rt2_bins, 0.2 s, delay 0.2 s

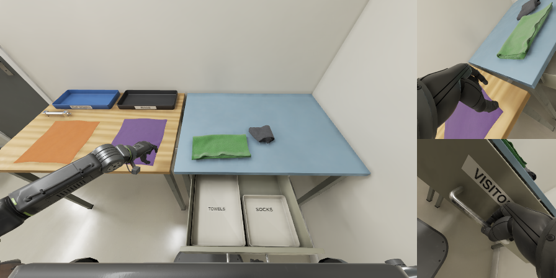R 114 -174 48, 11 0 -99, 99 -1 11, 0, tips 14 41 101, 14 49 104, 6 37 53, -9 35 48, -18 35 43. L 488 245 286, 16 -7 -98, -89 42 -17, 28, tips 13 -12 105, 13 -67 105, 5 -36 63, -8 -34 56, -18 -33 50. Base. Head 0 50. Camera 129 0 834, 64 0 -77, 0 -100 0

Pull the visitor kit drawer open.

0 127 128 128 128 130 128 255 128 128 128 128 128 128 128 128 128 128 128 128 128 128 128 128 128 128 128 128 128 168 128 128 128 128 128 128 128 128 128 128 128 128 128 128 128 128 128 128 128 128
